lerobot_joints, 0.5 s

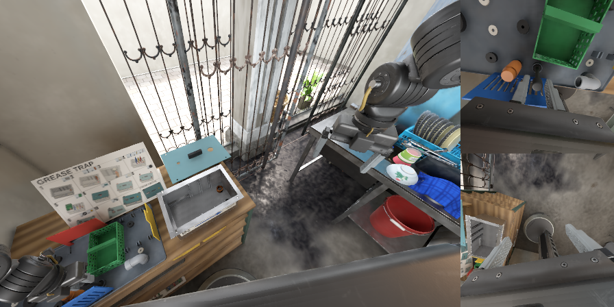R joints 145 54 -126 139 -75 28 -156, 359 -351 461, 0 0 -100, -58 -81 0, 110. L joints 73 81 -126 123 -43 -28 -40, 236 473 109, 0 0 -100, 34 -94 0, 31. Torso joints 925. Base. Camera 128 -11 799, 66 -10 -74, -15 -99 0
{"right_j1.pos": 145.0, "right_j2.pos": 54.1, "right_j3.pos": -126.3, "right_j4.pos": 138.6, "right_j5.pos": -74.8, "right_j6.pos": 27.8, "right_j7.pos": -156.1, "right_grip.pos": 100, "left_j1.pos": 73.1, "left_j2.pos": 81.5, "left_j3.pos": -126.0, "left_j4.pos": 123.3, "left_j5.pos": -43.2, "left_j6.pos": -28.0, "left_j7.pos": -39.8, "left_grip.pos": 29, "t1.pos": 924.5, "forward.pos": 0.0, "left.pos": 0.0, "turn_left.pos": 0.0}

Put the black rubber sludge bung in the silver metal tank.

{"right_j1.pos": 145.0, "right_j2.pos": 54.1, "right_j3.pos": -126.3, "right_j4.pos": 138.7, "right_j5.pos": -74.8, "right_j6.pos": 27.8, "right_j7.pos": -156.1, "right_grip.pos": 100, "left_j1.pos": 72.9, "left_j2.pos": 81.3, "left_j3.pos": -126.0, "left_j4.pos": 123.0, "left_j5.pos": -42.9, "left_j6.pos": -28.1, "left_j7.pos": -39.8, "left_grip.pos": 10, "t1.pos": 924.5, "forward.pos": 0.0, "left.pos": 0.0, "turn_left.pos": 0.0}
